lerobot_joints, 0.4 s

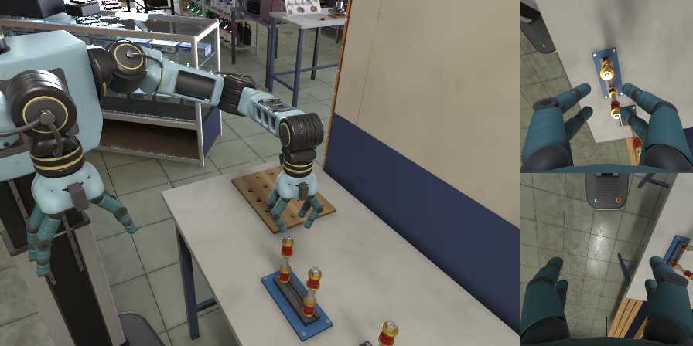R joints 100 20 -83 99 101 -99 -9, 412 -8 392, 0 0 -100, 0 100 0, 112, tips 19 -66 131, 19 66 131, -19 66 131, -19 -66 131. L joints 44 62 -38 94 70 -100 -96, 482 391 250, 1 0 -100, 45 89 1, 40, tips 19 28 131, 19 -28 131, -19 -28 131, -19 28 131. Torso joints 887. Base. Camera 883 -94 802, -60 57 -57, 67 74 3
{"right_j1.pos": 99.6, "right_j2.pos": 19.5, "right_j3.pos": -83.0, "right_j4.pos": 99.1, "right_j5.pos": 100.6, "right_j6.pos": -98.6, "right_j7.pos": -9.1, "right_grip.pos": 100, "right_thumb_x.pos": 18.6, "right_thumb_y.pos": -65.8, "right_thumb_z.pos": 131.2, "right_index_x.pos": 18.6, "right_index_y.pos": 65.7, "right_index_z.pos": 131.2, "right_middle_x.pos": -18.6, "right_middle_y.pos": 65.7, "right_middle_z.pos": 131.2, "right_ring_x.pos": -18.6, "right_ring_y.pos": -65.7, "right_ring_z.pos": 131.2, "left_j1.pos": 43.5, "left_j2.pos": 62.2, "left_j3.pos": -37.5, "left_j4.pos": 94.2, "left_j5.pos": 70.0, "left_j6.pos": -99.7, "left_j7.pos": -96.2, "left_grip.pos": 36, "left_thumb_x.pos": 19.0, "left_thumb_y.pos": 28.3, "left_thumb_z.pos": 131.2, "left_index_x.pos": 18.6, "left_index_y.pos": -28.3, "left_index_z.pos": 130.8, "left_middle_x.pos": -18.6, "left_middle_y.pos": -27.7, "left_middle_z.pos": 130.8, "left_ring_x.pos": -18.6, "left_ring_y.pos": 28.2, "left_ring_z.pos": 130.8, "t1.pos": 887.0, "forward.pos": 0.0, "left.pos": 0.0, "turn_left.pos": 0.0}

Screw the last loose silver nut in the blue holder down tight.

{"right_j1.pos": 99.6, "right_j2.pos": 19.5, "right_j3.pos": -83.0, "right_j4.pos": 99.0, "right_j5.pos": 100.6, "right_j6.pos": -98.6, "right_j7.pos": -9.2, "right_grip.pos": 100, "right_thumb_x.pos": 18.6, "right_thumb_y.pos": -65.8, "right_thumb_z.pos": 131.2, "right_index_x.pos": 18.6, "right_index_y.pos": 65.7, "right_index_z.pos": 131.2, "right_middle_x.pos": -18.6, "right_middle_y.pos": 65.7, "right_middle_z.pos": 131.2, "right_ring_x.pos": -18.6, "right_ring_y.pos": -65.7, "right_ring_z.pos": 131.2, "left_j1.pos": 35.3, "left_j2.pos": 73.7, "left_j3.pos": -32.9, "left_j4.pos": 112.5, "left_j5.pos": 78.6, "left_j6.pos": -97.9, "left_j7.pos": -86.1, "left_grip.pos": 36, "left_thumb_x.pos": 19.0, "left_thumb_y.pos": 28.3, "left_thumb_z.pos": 131.4, "left_index_x.pos": 18.6, "left_index_y.pos": -28.4, "left_index_z.pos": 130.8, "left_middle_x.pos": -18.6, "left_middle_y.pos": -27.8, "left_middle_z.pos": 130.8, "left_ring_x.pos": -18.6, "left_ring_y.pos": 28.4, "left_ring_z.pos": 130.8, "t1.pos": 887.0, "forward.pos": 0.0, "left.pos": 0.1, "turn_left.pos": 0.0}
